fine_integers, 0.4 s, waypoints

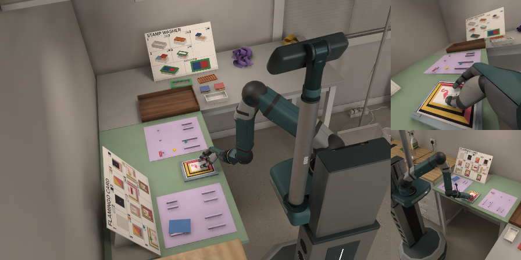R 407 428 31, 0 82 -57, 100 -1 0, 14, tips 15 26 124, 15 67 125, 6 43 75. Base. Camera -828 610 1360, 74 -10 -67, -21 -97 -9
40749,42751,3137,-16492,-16399,-8582,1381,1529,2607,12437,1515,6657,12537,649,4320,7458,0,0,0

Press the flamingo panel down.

40749,42751,2537,-16532,-16361,-8556,1231,1518,2682,12432,1505,6485,12488,645,4327,7406,34,0,3
